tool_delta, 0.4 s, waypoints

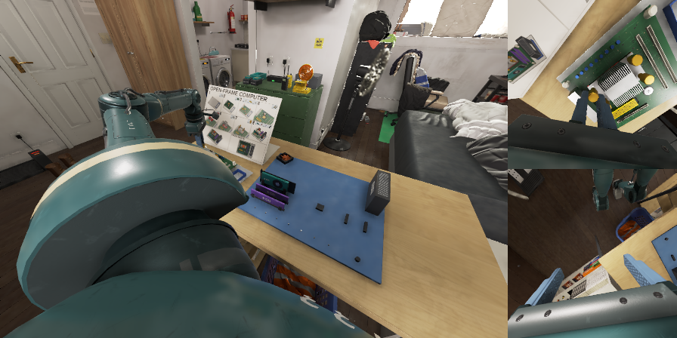R 397 202 -148, 0 100 1, -54 -1 84, 110. L -241 413 664, 0 100 0, -4 0 -100, 16. Base. Head 57 40. Camera 497, 0 64 77, 100 0 0

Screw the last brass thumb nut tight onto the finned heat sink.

L500500516500500505484 B500500500
